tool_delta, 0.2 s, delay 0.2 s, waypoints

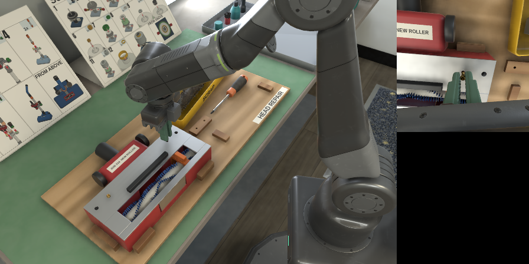R -107 632 571, 0 100 0, 45 0 89, 8. Base. Camera 1600, -3 74 67, 100 3 0

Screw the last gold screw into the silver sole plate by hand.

R500499503500500500492 B500500500
